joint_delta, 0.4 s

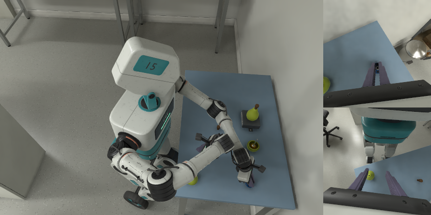R joints 127 21 -115 97 -35 85 -111, 331 -60 205, -39 5 -92, 13 99 0, 64. L joints 66 2 -64 66 -143 86 54, 632 3 25, 43 0 -90, 1 -100 0, 12. Torso joints 305. Base. Camera 422 -556 1294, -27 51 -81, 90 43 -3

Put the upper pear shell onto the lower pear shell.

R388513450431528518436500 L515581533611527576520488 T498 B500500500
